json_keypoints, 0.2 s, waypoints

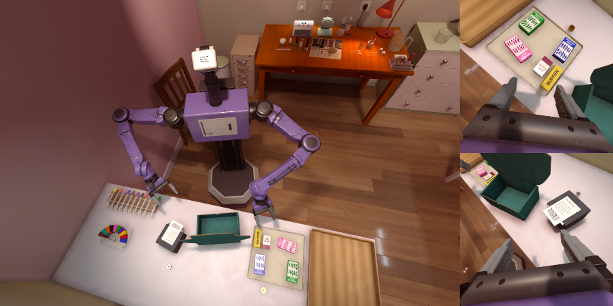R 444 -308 970, 51 43 -74, 64 -77 0, 94. L 570 214 911, 54 14 -83, 30 -95 3, 76. Base. Camera 830 133 2028, -52 -7 -85, 2 100 -10
{"right": {"points": [382.6, -359.9, 1058.9, 407.2, -264.3, 969.9, 480.5, -351.6, 969.5]}, "left": {"points": [505.6, 198.1, 1011.2, 584.3, 168.7, 913.0, 555.9, 260.3, 909.7]}, "base": [0.0, 0.0, 0.000]}

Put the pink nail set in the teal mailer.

{"right": {"points": [382.4, -359.8, 1059.0, 407.0, -264.2, 970.1, 480.3, -351.5, 969.6]}, "left": {"points": [538.4, 209.3, 1004.0, 619.4, 195.0, 904.4, 572.9, 278.9, 900.8]}, "base": [0.1, 0.0, 0.000]}
